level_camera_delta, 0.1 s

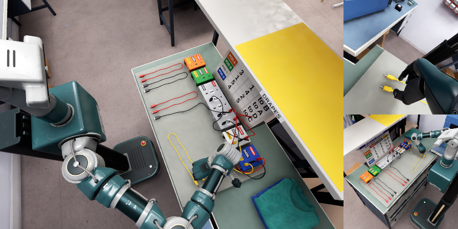R 98 823 23, 5 99 -9, -93 1 -38, 13, tips 15 27 124, 15 66 125, 6 43 74, -10 40 66, -21 39 60. Base. Camera 1723, -5 92 38, 100 5 0

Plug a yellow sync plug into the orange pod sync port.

R501505500500500500499t500500500i500500500m500500500r500500500l500500500 B500500500
